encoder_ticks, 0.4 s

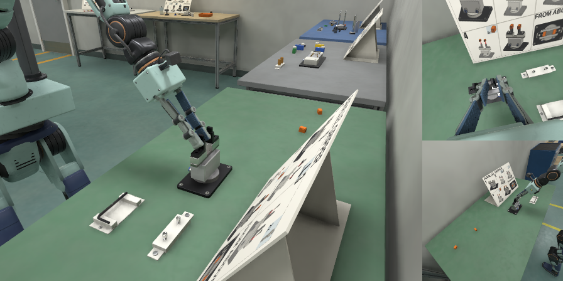R joints -35 27 -17 117 8 -1 4, 599 177 130, 61 10 -79, 17 -98 0, 24. Torso joints 386. Base. Camera 995 -299 455, -53 70 -48, 80 60 0
1654,2352,1856,3383,2135,2041,2096,24,386,0,0,2048

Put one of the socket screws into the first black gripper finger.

1637,2286,1828,3376,2101,2138,2061,24,386,0,0,2048
